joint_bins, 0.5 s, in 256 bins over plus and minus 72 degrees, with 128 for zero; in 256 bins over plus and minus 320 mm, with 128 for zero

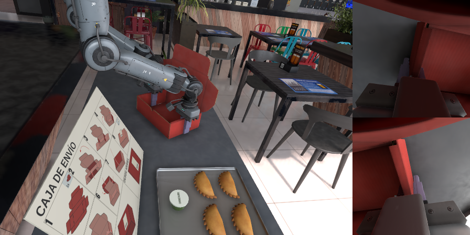R joints -1 -4 5 73 12 -70 -21, 395 -256 20, 1 0 -100, 10 -100 0, 13. L joints 9 -3 -39 61 -8 -69 53, 369 3 21, 1 1 -100, 10 -99 -1, 13. Torso joints 671. Base. Camera -92 -827 566, 51 67 -55, 84 -53 12

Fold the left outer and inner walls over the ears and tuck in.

126 129 125 134 130 122 128 73 125 129 131 140 126 119 128 73 128 128 128 128
